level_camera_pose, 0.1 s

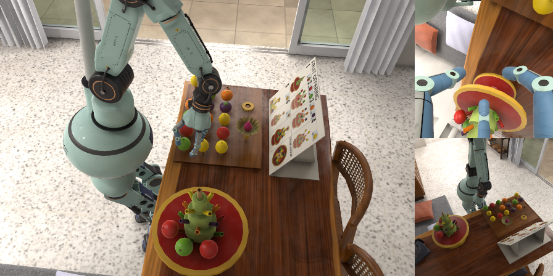R -55 1016 807, -26 92 -30, 94 17 -28, 62, tips 0 -38 147, 33 20 147, -34 20 146. Base. Camera 1997, 0 77 64, 100 -1 0
R486754452474592470594517472062t500500500i500500500m500500500 B500500500

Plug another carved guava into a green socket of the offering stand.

R488761467463586465590525466062
